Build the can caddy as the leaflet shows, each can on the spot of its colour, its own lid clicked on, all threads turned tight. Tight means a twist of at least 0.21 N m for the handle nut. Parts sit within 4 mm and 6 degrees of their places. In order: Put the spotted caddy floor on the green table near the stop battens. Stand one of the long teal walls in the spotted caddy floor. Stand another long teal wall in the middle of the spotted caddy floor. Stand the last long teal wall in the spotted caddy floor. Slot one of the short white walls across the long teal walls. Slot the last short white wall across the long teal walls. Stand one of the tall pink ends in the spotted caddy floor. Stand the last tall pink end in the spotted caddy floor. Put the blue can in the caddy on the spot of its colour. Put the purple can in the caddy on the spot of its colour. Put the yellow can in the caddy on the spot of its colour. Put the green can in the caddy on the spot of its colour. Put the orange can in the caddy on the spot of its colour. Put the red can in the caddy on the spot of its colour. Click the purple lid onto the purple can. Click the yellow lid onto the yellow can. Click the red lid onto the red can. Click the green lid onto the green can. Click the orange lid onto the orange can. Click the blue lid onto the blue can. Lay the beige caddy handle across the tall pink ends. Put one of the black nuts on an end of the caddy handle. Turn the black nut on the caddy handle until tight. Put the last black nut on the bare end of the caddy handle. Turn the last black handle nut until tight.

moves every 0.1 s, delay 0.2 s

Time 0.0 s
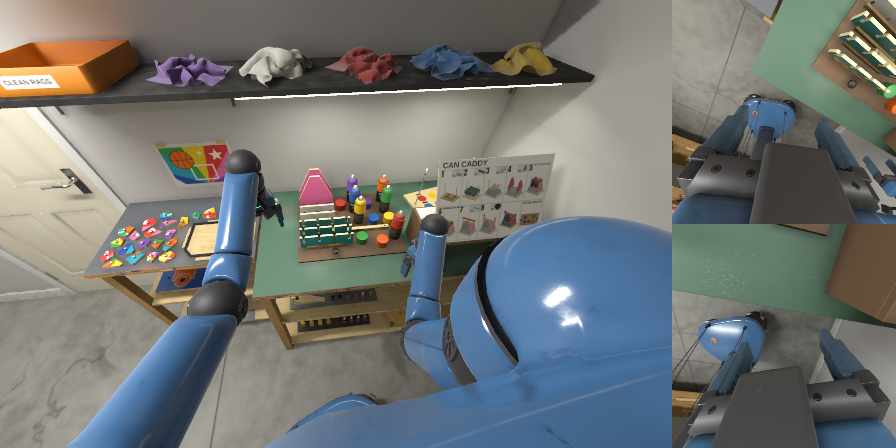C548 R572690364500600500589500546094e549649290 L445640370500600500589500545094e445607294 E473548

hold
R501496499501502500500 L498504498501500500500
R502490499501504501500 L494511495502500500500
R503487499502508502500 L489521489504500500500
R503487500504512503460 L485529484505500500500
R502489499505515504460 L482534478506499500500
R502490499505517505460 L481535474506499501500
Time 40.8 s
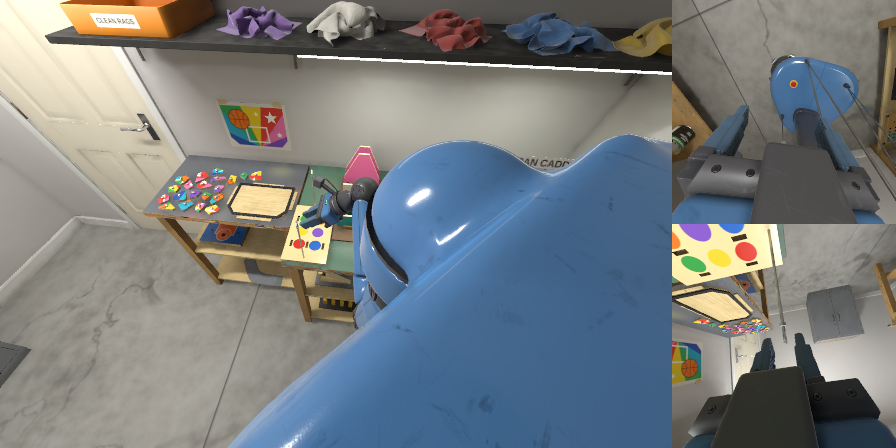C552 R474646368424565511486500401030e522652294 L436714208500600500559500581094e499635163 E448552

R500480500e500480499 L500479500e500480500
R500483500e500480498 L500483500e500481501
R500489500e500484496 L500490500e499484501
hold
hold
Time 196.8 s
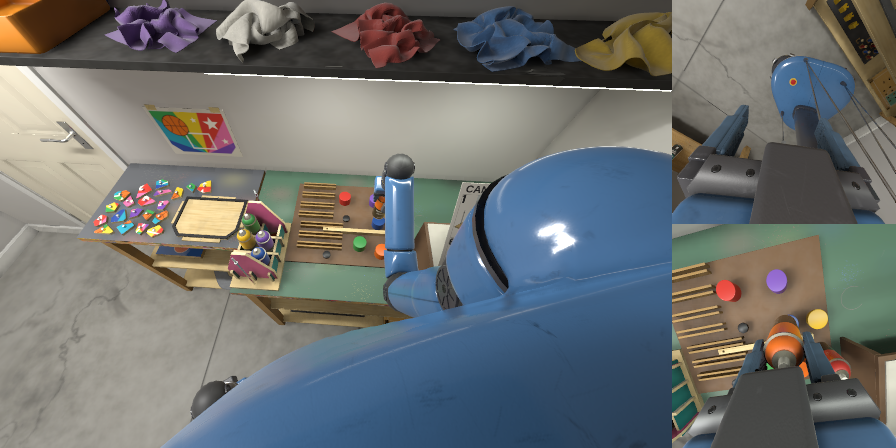C558 R541669379501595531600501492051e541647288 L433714236500600500587500550094e472632170 E472558

R460496467500500503500
R456495472
R453495477499499502500
R451495483499499503500
R449496488499500503500
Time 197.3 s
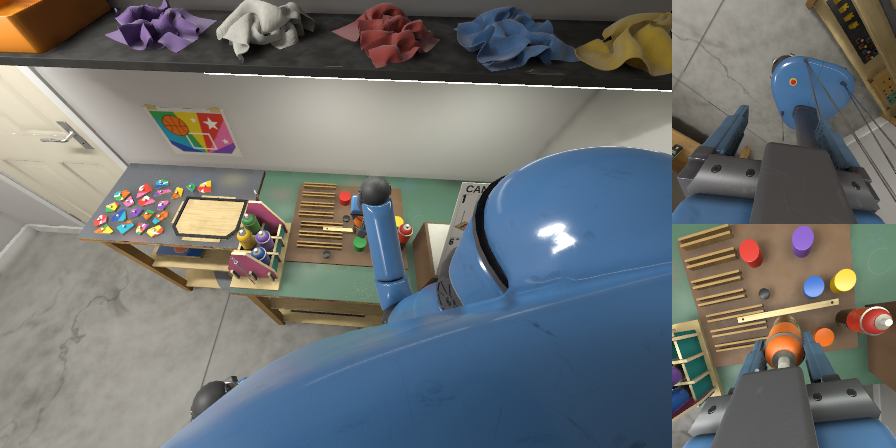C558 R520667360499595533600504492051e539650273 L433714237500600500587500550094e472632170 E472558

R448496493498500503500
R447495498
R447495503497499501500
R448495506496499500500
R449495509496500499500
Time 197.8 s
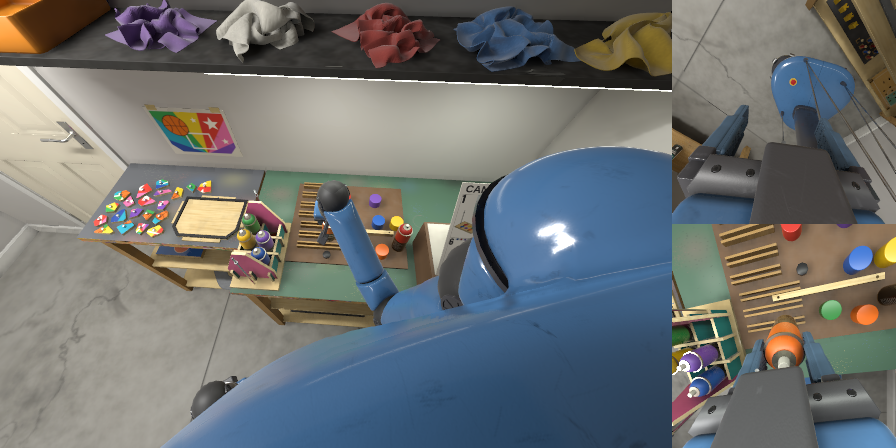C558 R492665355495595530599508492051e532649279 L433714237500600500587500550094e472632170 E472558

R450496511496500499500
R451496512496500498500
R451495512497500498500
R451495513497499498500
R453497513497499498500
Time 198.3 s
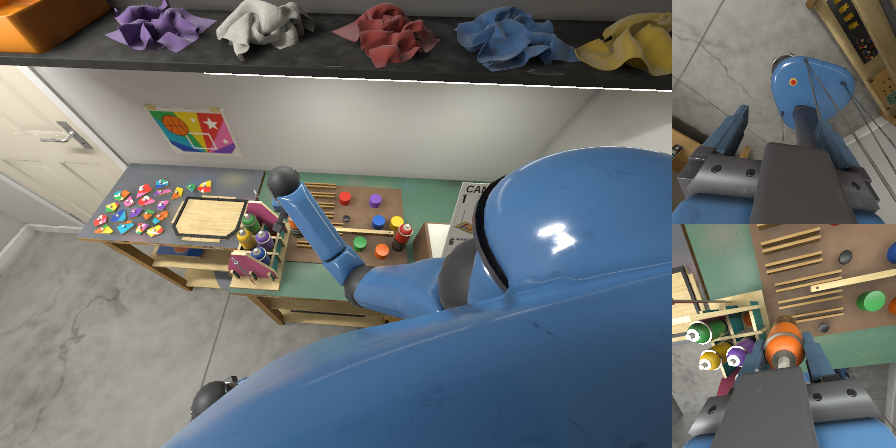C558 R464663360498597522600504492051e514641295 L434714236500600500587500550094e472632170 E472558

R457503511498500499500
R464509509499500499500
R477513506
R490513503
R498508501
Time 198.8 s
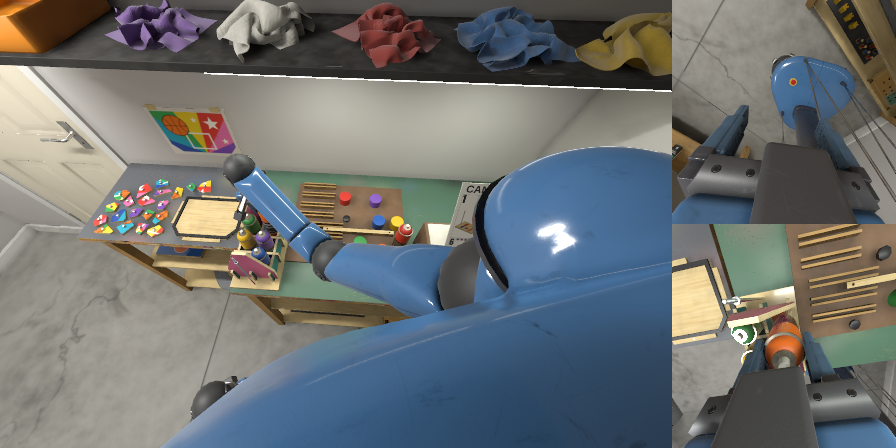C558 R438665367502598517600499492051e495627306 L434714236500600500587500550094e472632170 E472558

R501502500
hold
hold
R500502502
R500505504
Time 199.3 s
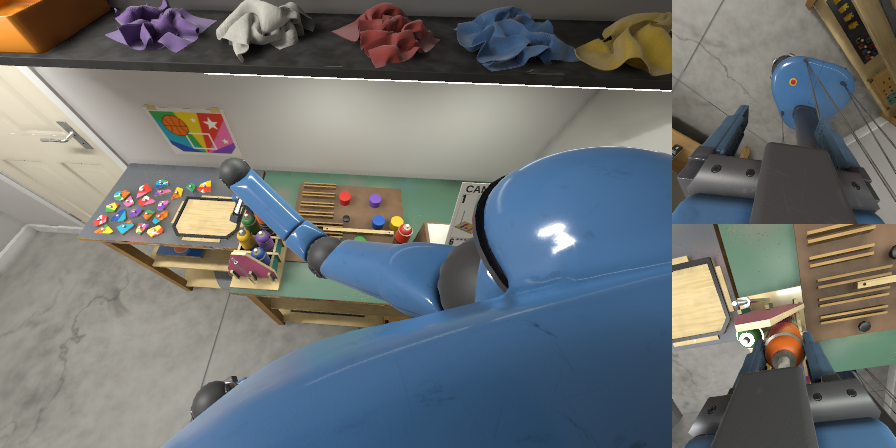C558 R437668367501598518600500493051e495627306 L433714236500600500587500550094e472632170 E472558

R500506503
R500505500
R500506499
R500507499
R500505500
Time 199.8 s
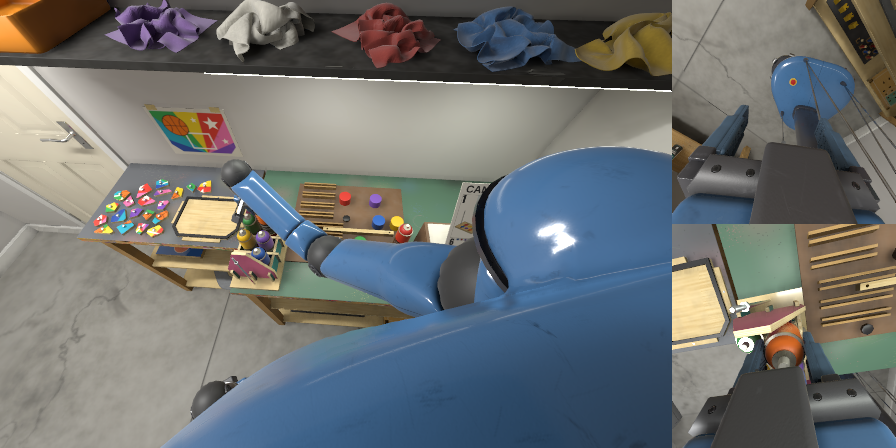C558 R437671368501598518600500493051e495627306 L434714236500600500587500550094e472632170 E472558

R500501500
hold
hold
R501509500
R500519499
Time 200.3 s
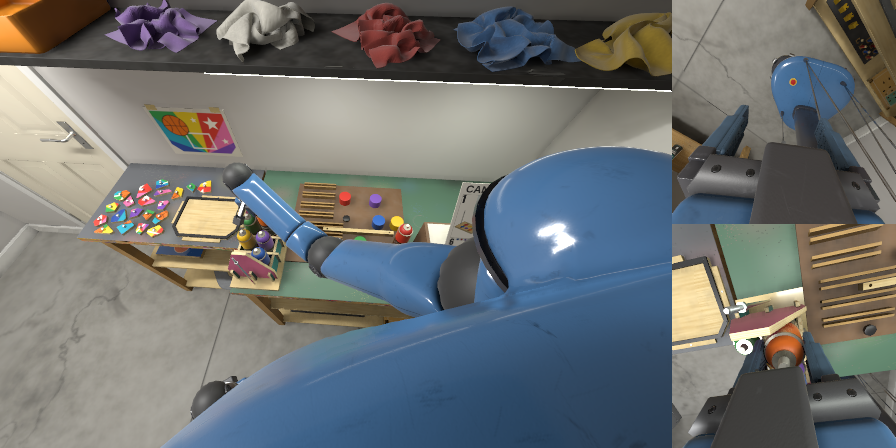C558 R437673369501598518600500493051e495627306 L434714236500600500587500550094e472632170 E472558

R500523499
R500523500
R500520500
R500515500
R500509499
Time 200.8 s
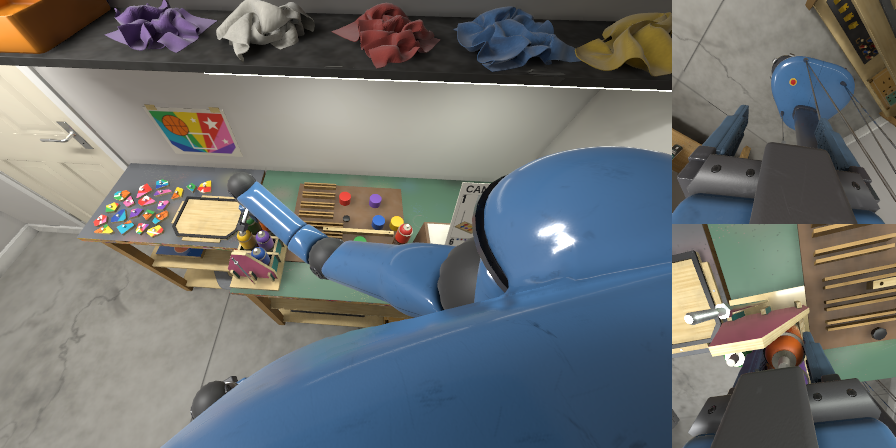C558 R437683368502598517600500493051e496627306 L434714236500600500587500550094e472632170 E472558

R500505499500500500510
R500502500500500500505
hold
hold
hold
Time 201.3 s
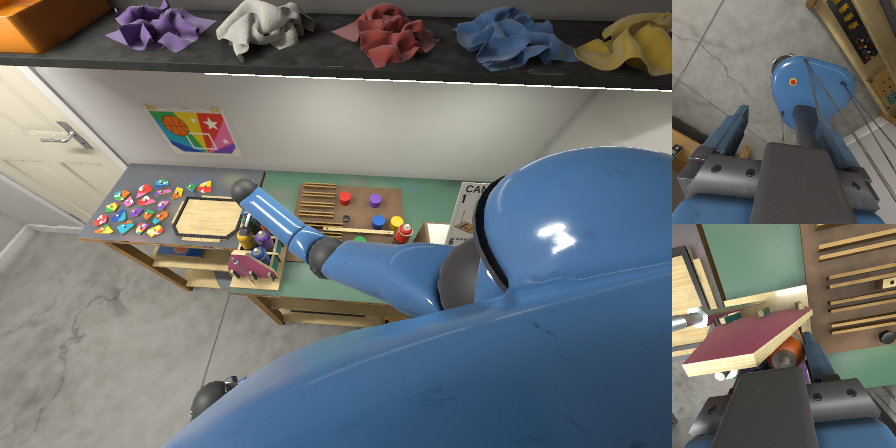C558 R436688369501598518600500493051e495627306 L433714237500600500587500550094e472632171 E472558

hold
hold
R501499499
hold
hold
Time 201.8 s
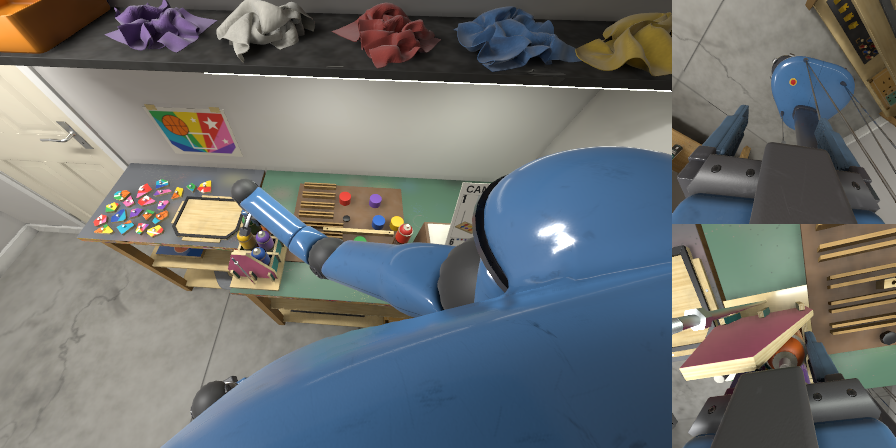C558 R437689368501598517600500493056e496627306 L434714236500600500587500550094e472632170 E472558

hold
R500491500
R500481500
R501473500
R505468498
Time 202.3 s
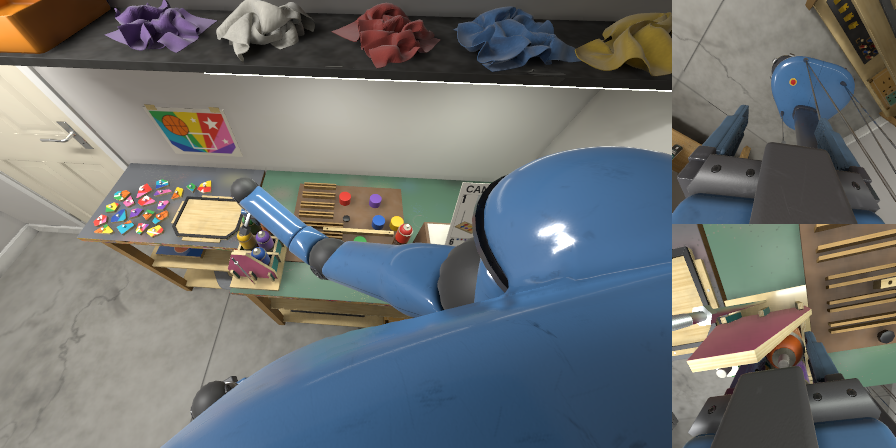C558 R437684368501598518600500493056e496628305 L434714236500600500587500550094e472632170 E472558

R518468495501500501500
R531472491502500502514
R541481488503501503500
R548490487504501504500
R550497486505500504500
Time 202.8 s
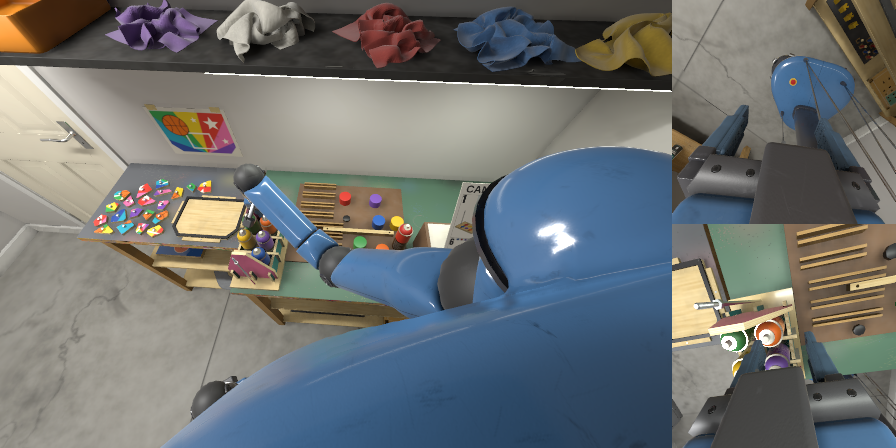C558 R446670366499598520600503493056e502632302 L434714236500600500587500550094e472632170 E472558

R551501486505500503500
R551503487504500502500
R551503488504500501500
R552504490
R553504491501501498500
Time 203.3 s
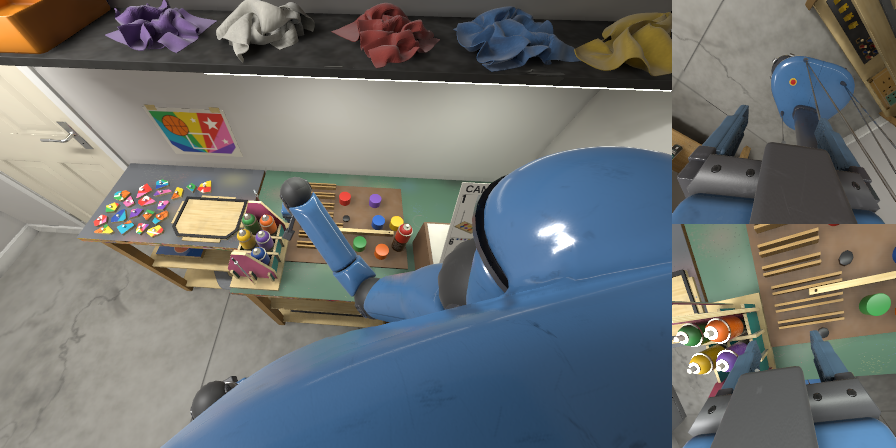C558 R477668357492595530599510493070e527647284 L433714237500600500587500550094e472632170 E472558

R553504493
R553504496501501498500
R554504498501500497500
R553503499500500497500
R553503501499501496500
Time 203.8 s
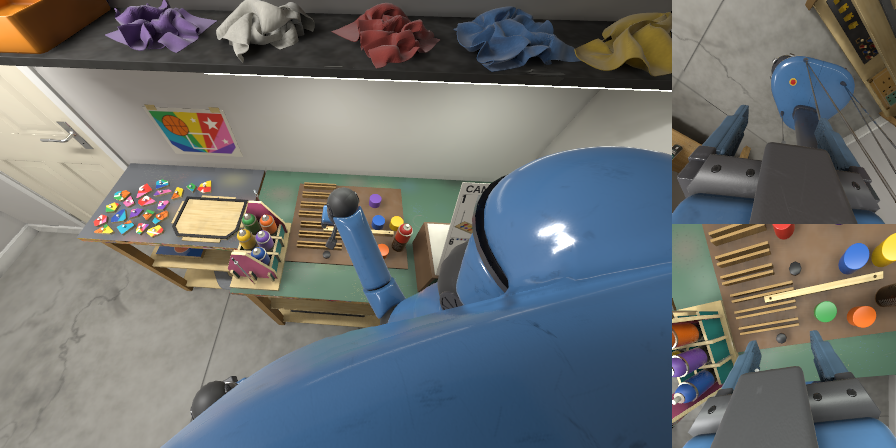C558 R503670354494595531599508493070e537650273 L433714237500600500587500550094e472632170 E472558

R554503504497501496500
R553504506495500497500
R553504507494500497500
R553503507494500497500
R552503507494501498500
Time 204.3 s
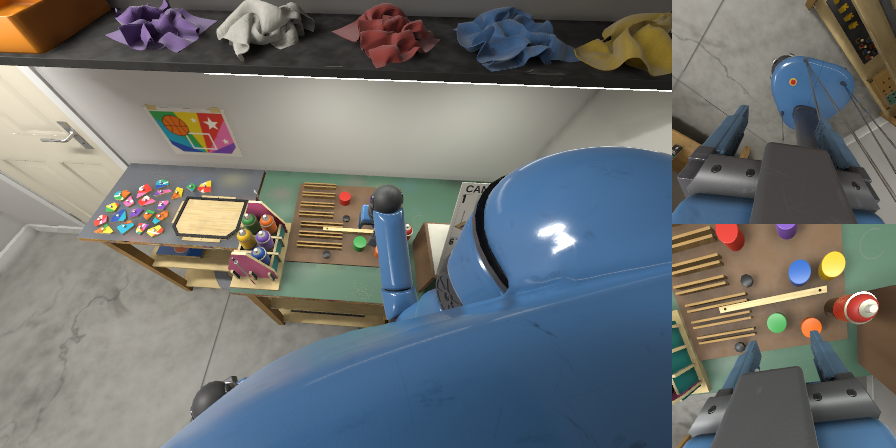C558 R533672355499597526600503492070e541650268 L433714237500600500587500550094e472632170 E472558

R548503507495501499500
R543502507497500499500
R532502506498500499500
R521501504
R510500502
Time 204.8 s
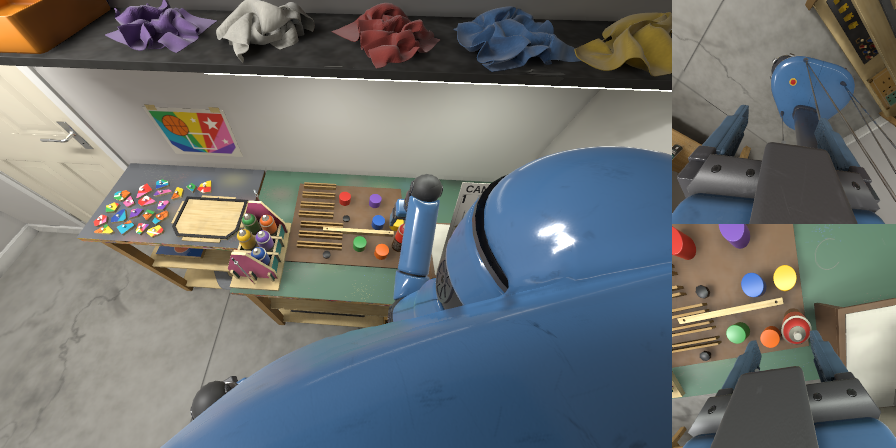C558 R559673358501598518600500492070e543649276 L433714236500600500587500550094e472632170 E472558

R503500501
hold
hold
R499509500
R498518500
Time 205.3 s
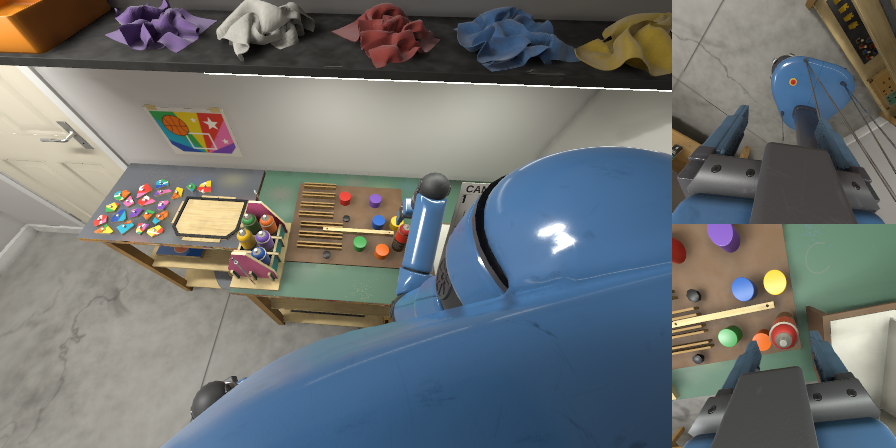C558 R563674359502598517600500492070e544649279 L434714237500600500587500550094e472632170 E472558

R498525499
R499528499
R500525500
R500519500
R500510500
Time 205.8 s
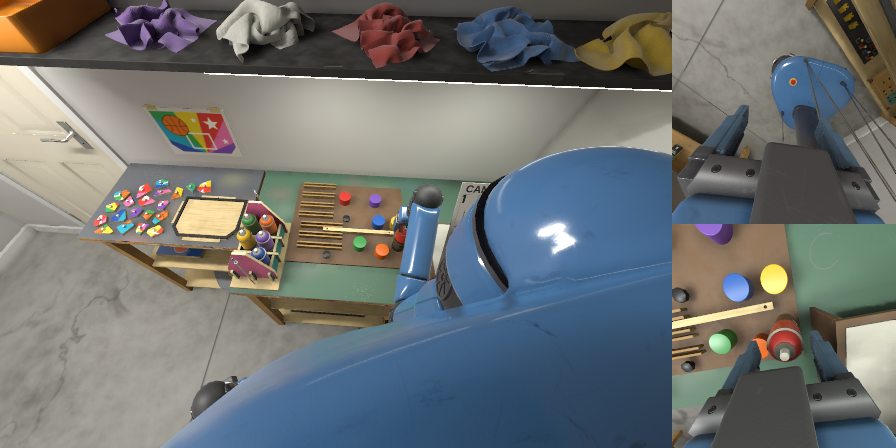C558 R562686359502599517600500492070e543649275 L433714237500600500587500550094e472632170 E472558

R500503500
hold
R500499500500500500460
R500499500500500500460
R500500500500500500460
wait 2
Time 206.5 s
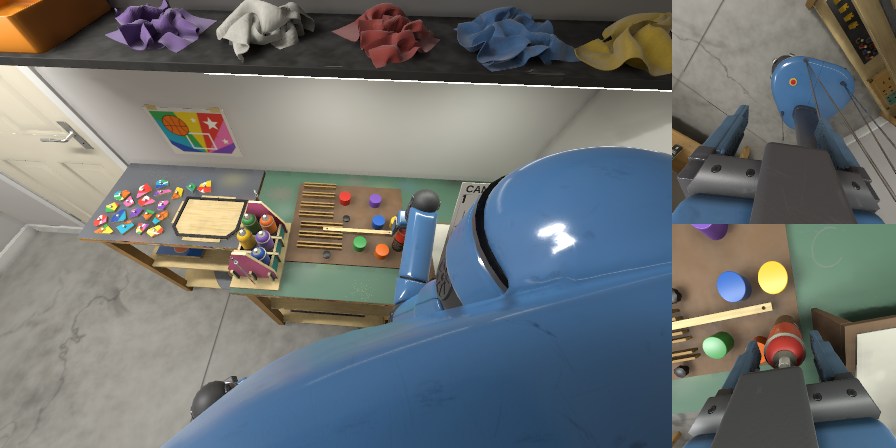C558 R562689359502598517600500492070e543650273 L433714237500600500587500550094e472632170 E472558

R500500500500500500460
R500500500500500500490
R500500500500500500490
R500500500500500500490
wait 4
R500491501
R498481505502499501500
R492476514505495501500
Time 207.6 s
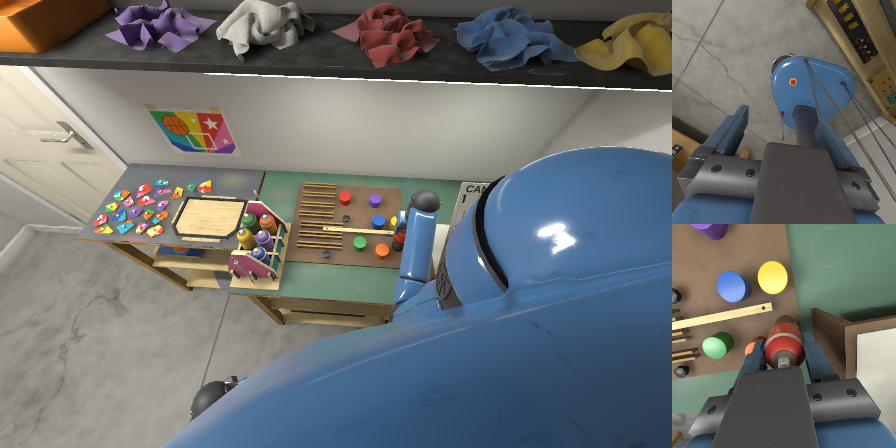C558 R562689359501598517600500492051e543650274 L433714237500600500587500550094e472632170 E472558

R486475522507490502500
R478477527507487502500
R472482529507484501500
R468485528506483500500
R467486527505483500500
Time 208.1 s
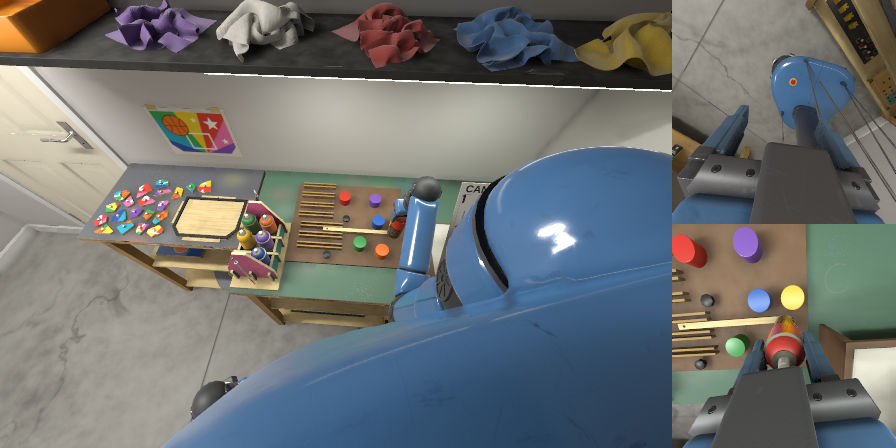C558 R554677370495596527600503508051e543649281 L433714237500600500587500550094e472632170 E472558

R466486525505482500500
R464486523505482500500
R463486521504483500500
R462486519504483500500
R460486517505482500500
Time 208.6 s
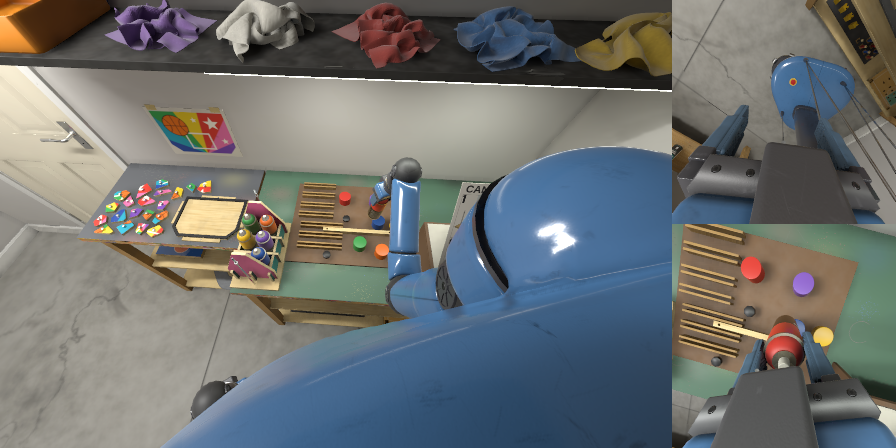C558 R535670384485593533591500542051e541646293 L433714236500600500587500550094e472632170 E472558

R459485516505482500500
R458484514505483500500
R457483512505483500500
R456483510505483500500
R455482509505483500500
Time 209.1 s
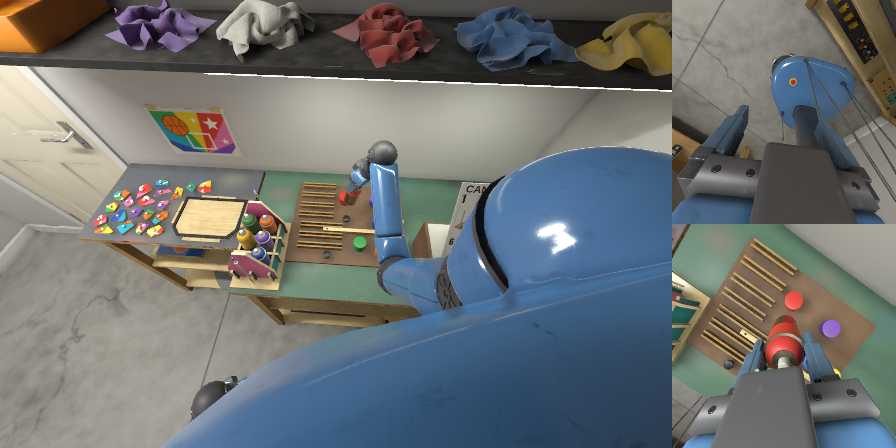C558 R512662393475591534572494569051e536642303 L433714236500600500587500550094e472632170 E472558

R454482507505483500500
R454482505506483500500
R453481502506482501500
R452480499505482501500
R452480497506483501500
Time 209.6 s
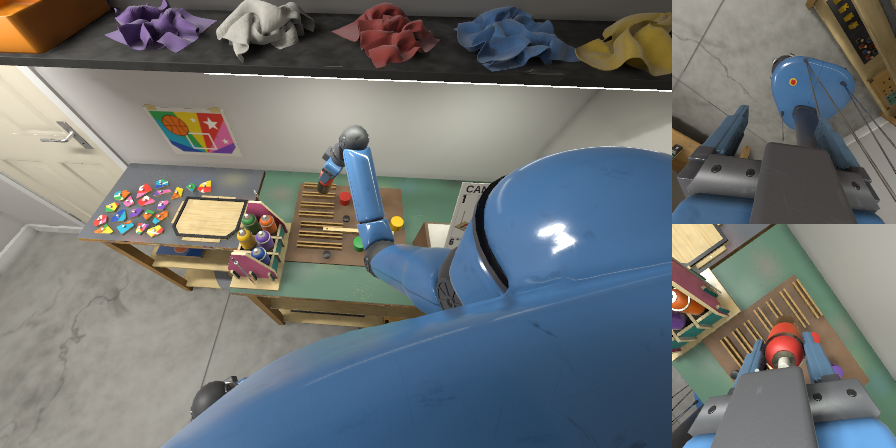C558 R487653398464588532545486588051e527637311 L433714236500600500587500550094e472632170 E472558

R452480495506483501500
R451479493506483501500
R451479491506483501500
R452479489506483501500
R452479486506484501500
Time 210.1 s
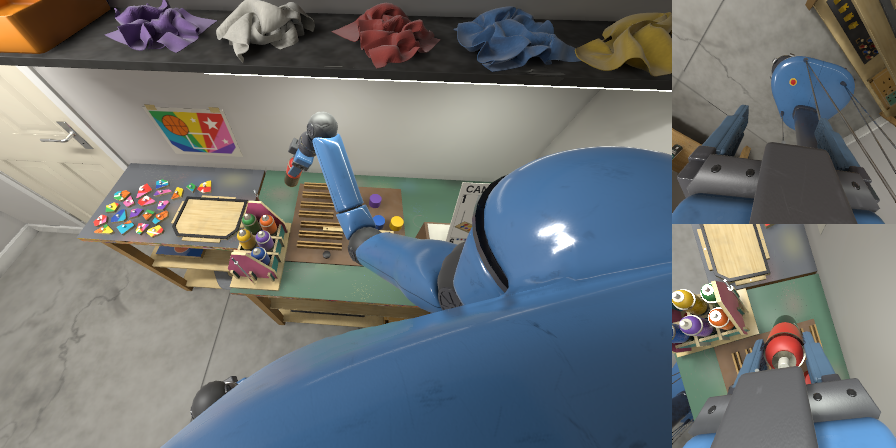C558 R459642396453584528514476596051e516630317 L433714236500600500587500550094e472632170 E472558

R453479483505484501500
R454480481505483501500
R455482478505483501500
R457485475505483500500
R461489474505483499500
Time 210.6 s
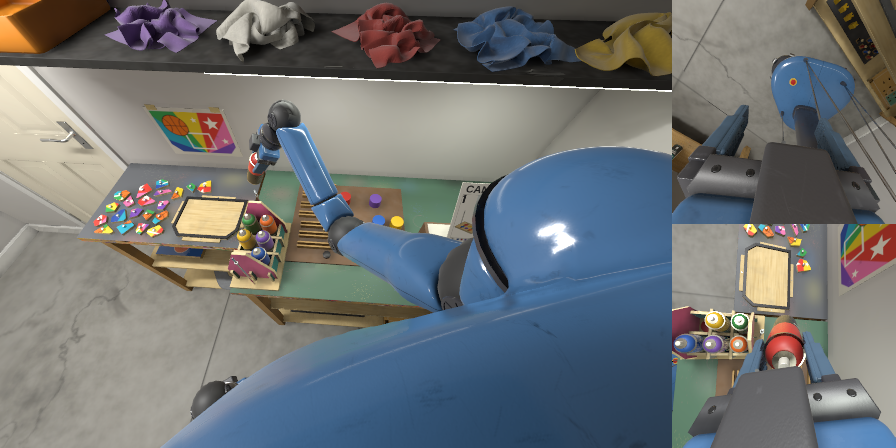C558 R435632388445581520486467593051e506624319 L434714236500600500587500550094e472632170 E472558

R465494472504483498500
R471500470503483497500
R477505470503483495500
R483510471502483494500
R487513472502484493500
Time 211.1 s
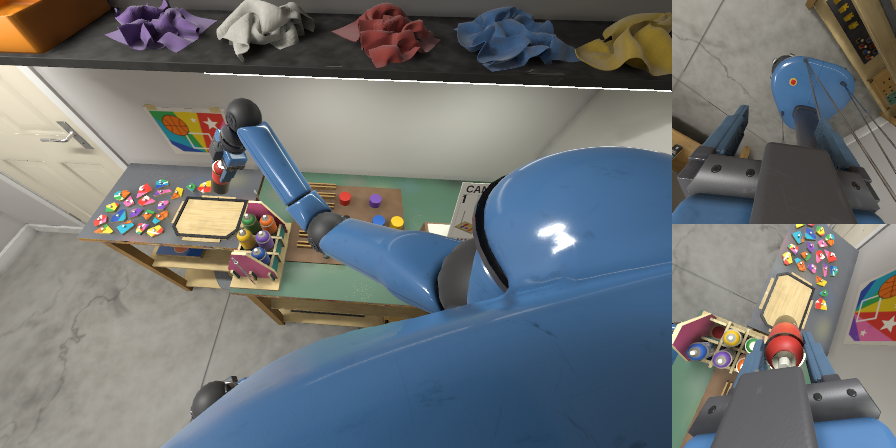C558 R414628374443582508455461581051e495618317 L434714236500600500587500550094e472632170 E472558

R491516472502484492500
R494518473501484492500
R498519474501484492500
R501520476501485491500
R504521477501485491500
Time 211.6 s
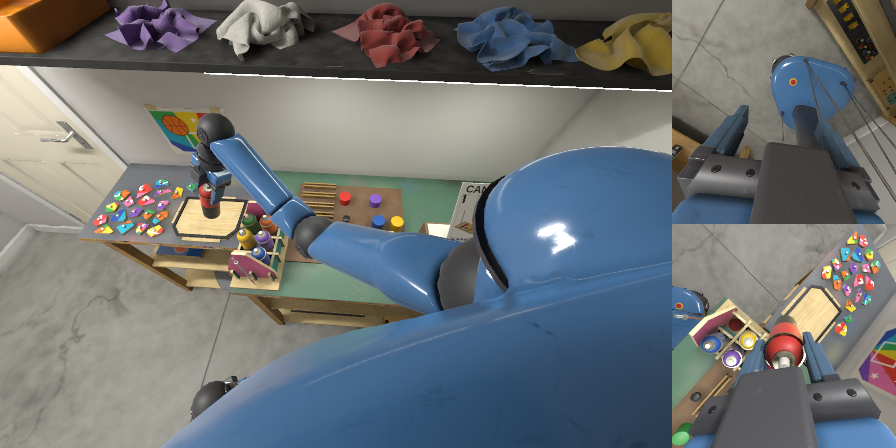C558 R407636358455589494427467560051e488616313 L434714236500600500587500550094e472632170 E472558

R506520478501485491500
R508521479501485491500
R511522481501485490500
R514522483501485490500
R515523485500486491500
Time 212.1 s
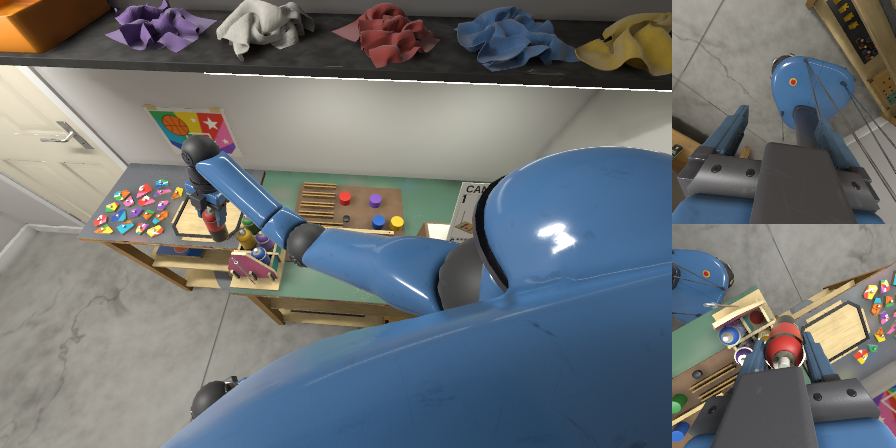C558 R409650344477596485407483532051e484617307 L434714236500600500587500550094e472632170 E472558

R515526488500488492500
R513528491500490493500
R509524494500494495500
R504517497500497498500
R501509499
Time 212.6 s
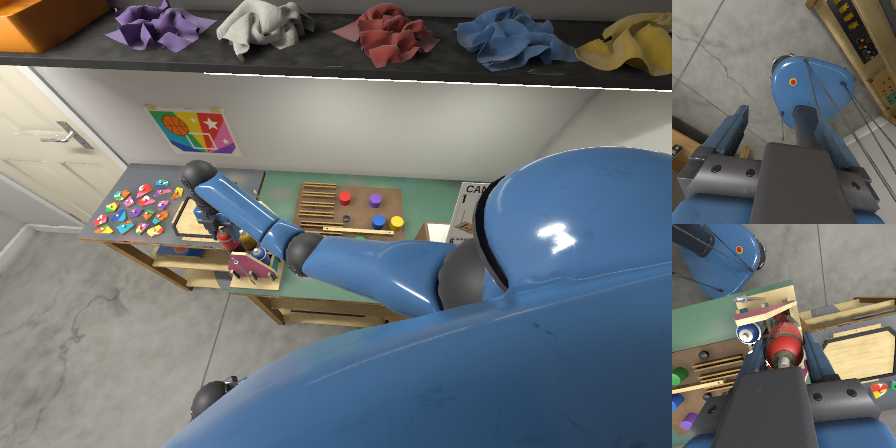C558 R417663338496598482401498510051e484619304 L434714237500600500587500550094e472632170 E472558

hold
hold
hold
hold
R500501497
R500504495
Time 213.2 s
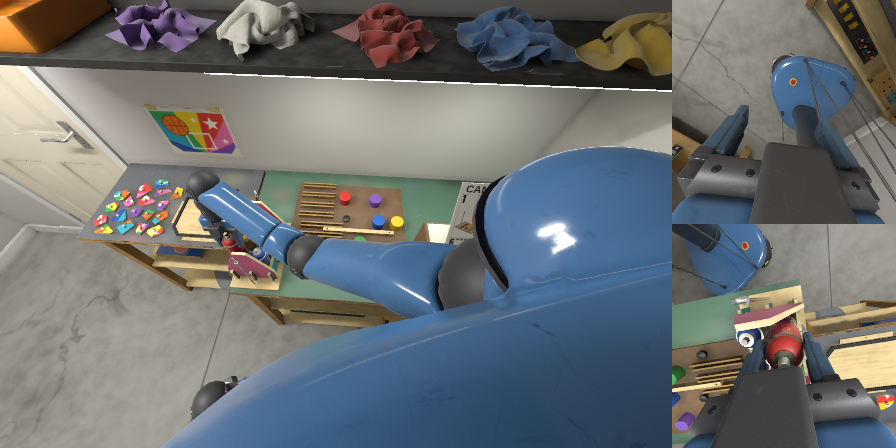C558 R417668337498598482400500508051e485620303 L434714236500600500587500550094e472632170 E472558

R501505497
R501505499
R500507500
R500508500
R500504500
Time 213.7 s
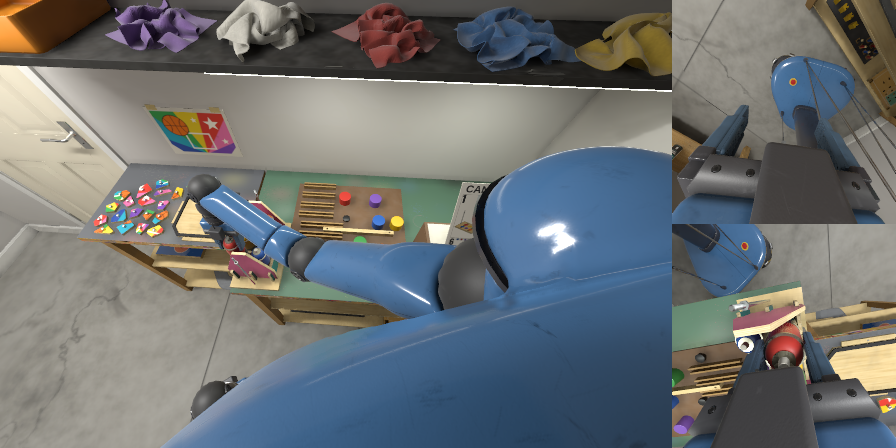C558 R418671335498598482400499508051e485621303 L434714237500600500587500550094e472632170 E472558

hold
hold
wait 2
R500509500
R500519500
R501523500
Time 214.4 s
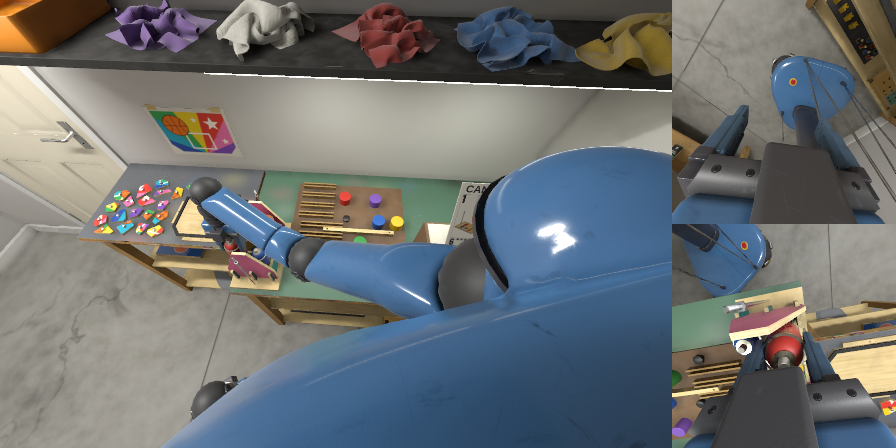C558 R417675336498598482400500508051e485621302 L433714237500600500587500550094e472632170 E472558

R500524500
R500520500
R500514500501500500500
R500509500
R500506500500500500510
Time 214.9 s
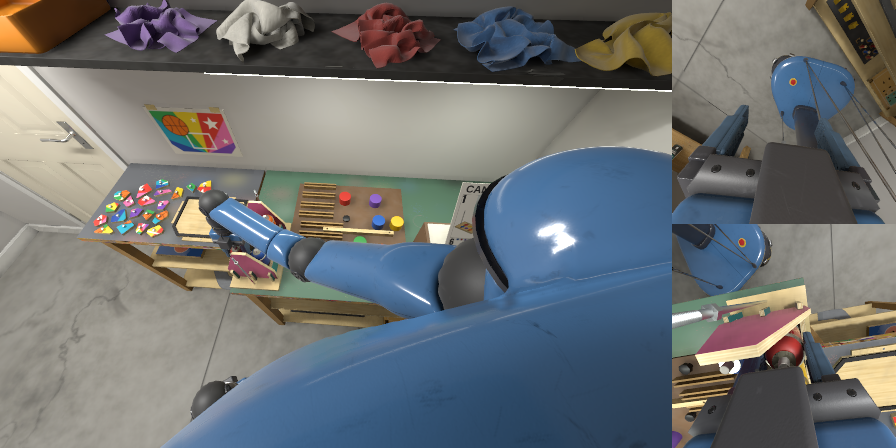C558 R418686335498598482400500508051e485621302 L434714236500600500587500550094e472632170 E472558

R500502500500500500505
hold
hold
hold
hold
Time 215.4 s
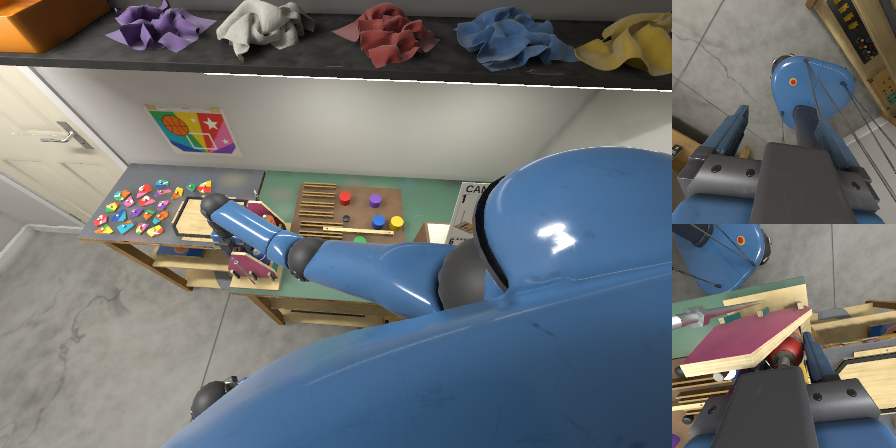C558 R417688336498599483400500508056e485621303 L433714237500600500587500550094e472632170 E472558

hold
hold
R500491500
R500481500
R501473501
R505470503
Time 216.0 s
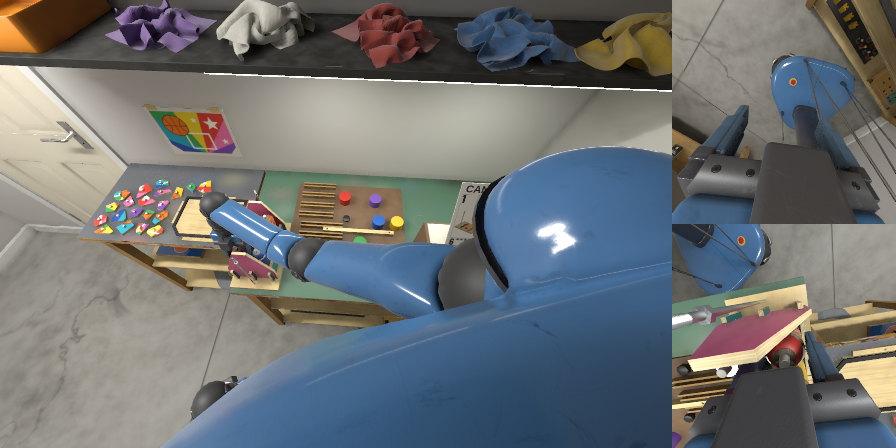C558 R417685336498599483400500508056e485621302 L434714237500600500587500550094e472632170 E472558

R516472510502500502500
R527477517504501503514
R537488524506502505500
R542498529509502507500
R544505530512503507500
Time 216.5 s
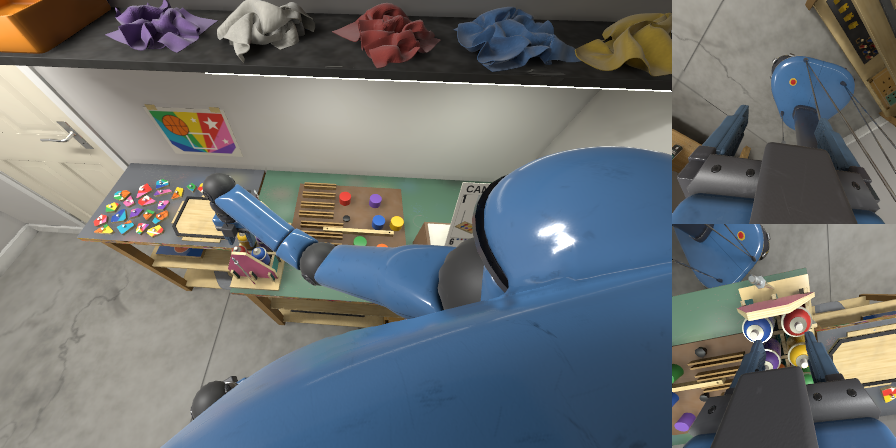C558 R426671341494599488400495509056e491626302 L434714237500600500587500550094e472632170 E472558

R544508530514504506500
R543510530514504505500
R542510530514504505500
R543510530513505503500
R545510530512505500500
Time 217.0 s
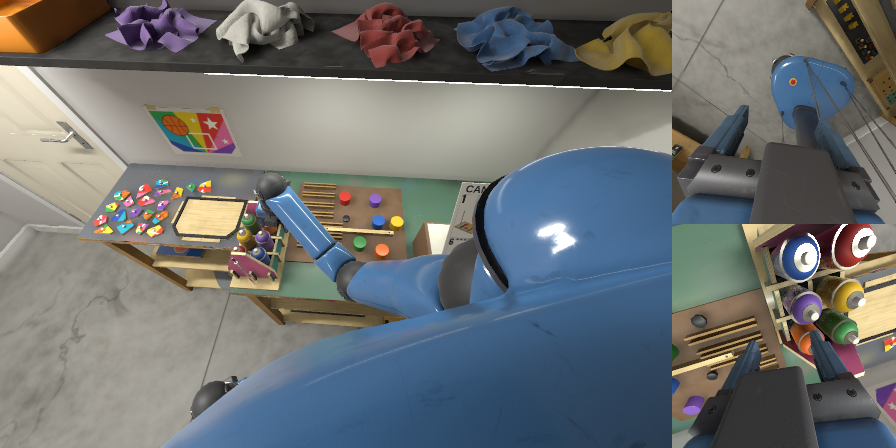C558 R453675360481597515403479512070e515642294 L433714237500600500587500550094e472632170 E472558

R545510530510505498500
R545511529508505497500
R545511529508505496500
R545510529508505496500
R545509528507505496500
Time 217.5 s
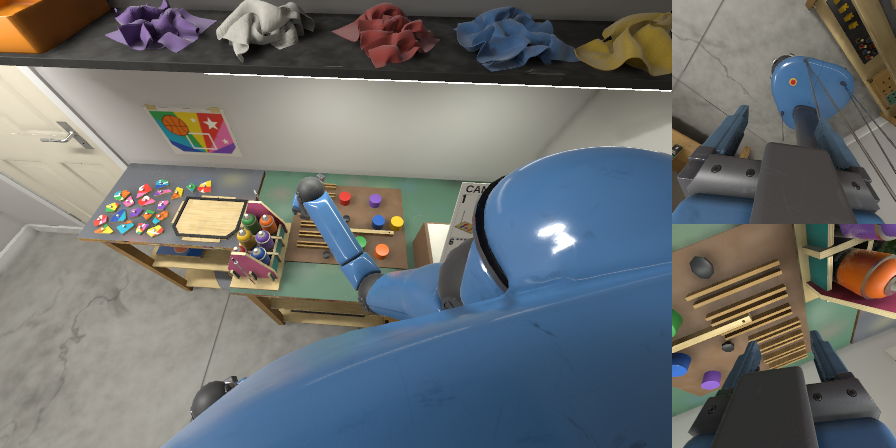C558 R476680374485593533404479517070e525645290 L433714237500600500587500550094e472632170 E472558

R546510528507505496500
R546511527505504496500
R546510527503504495500
R546510527500505494500
R546511526497505494500
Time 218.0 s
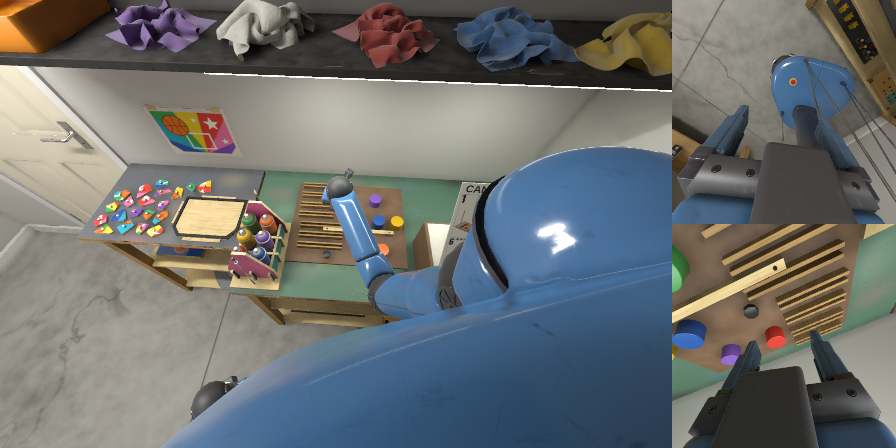C558 R502686390496590544404484523070e531646290 L433714237500600500587500550094e472632170 E472558

R545510526496504494500
R545510525496503495500
R546511525495503496500
R544513524495503497500
R539516522496502498500
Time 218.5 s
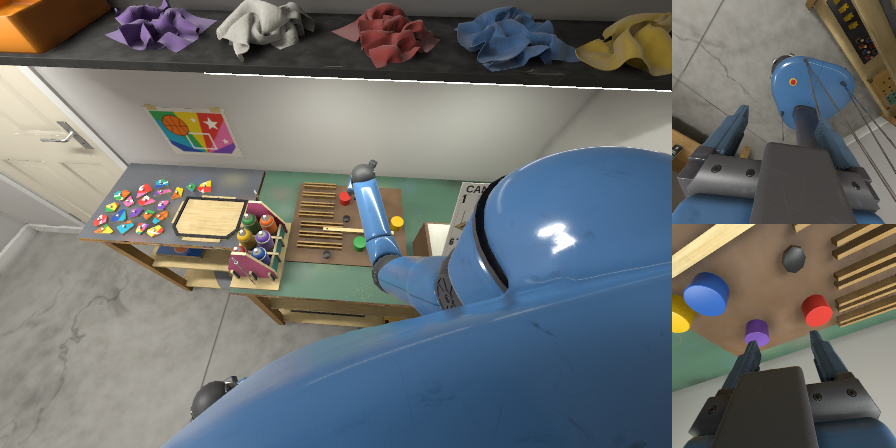C558 R530693406509592537405496532070e536641305 L434714237500600500587500550094e472632170 E472558

R531520517497501498500
R519519511
R508516505
R502509501500500500500
hold
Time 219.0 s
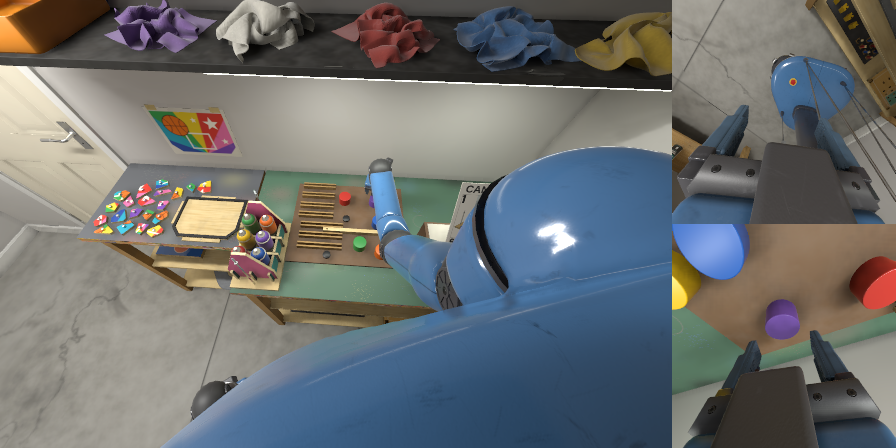C558 R544702414512594532406500533070e539635315 L433714236500600500587500550094e472632170 E472558

hold
hold
R499505499
R498512499
R499517499
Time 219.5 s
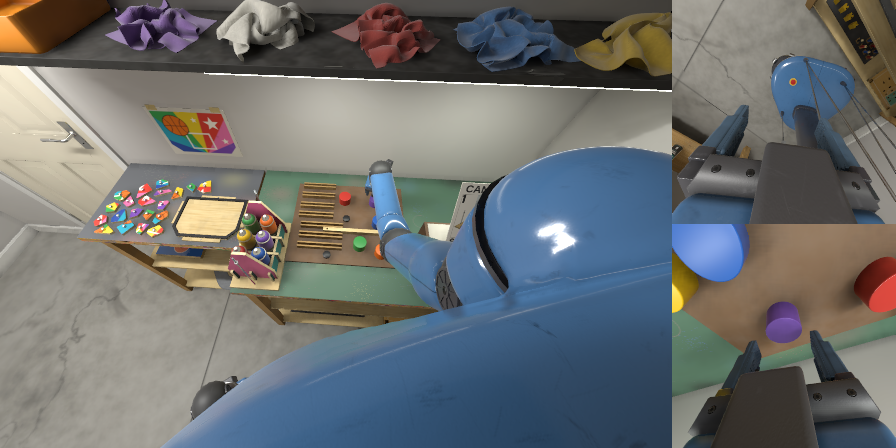C558 R545704414512594532406500533070e540635316 L433714237500600500587500550094e472632170 E472558

R499519500
R500517500
R500513499
R500507499
hold
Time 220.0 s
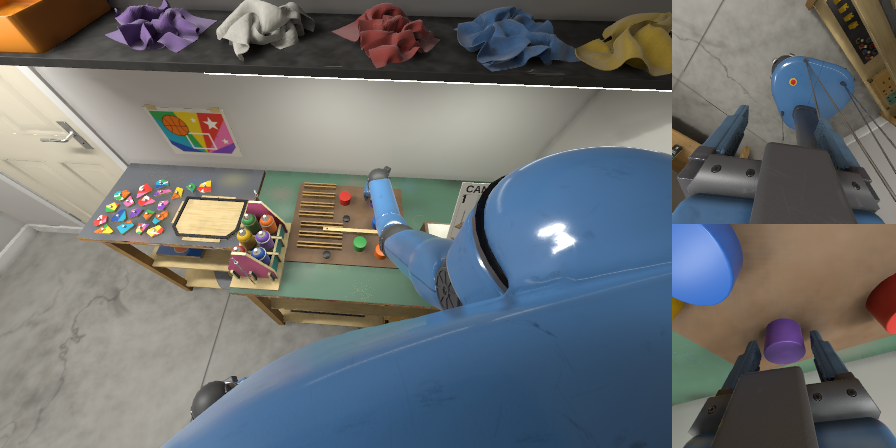C558 R544714413512594532406500533070e540633319 L433714237500600500587500550094e472632170 E472558

hold
R500499500500500500476
R500500500
hold
hold
hold
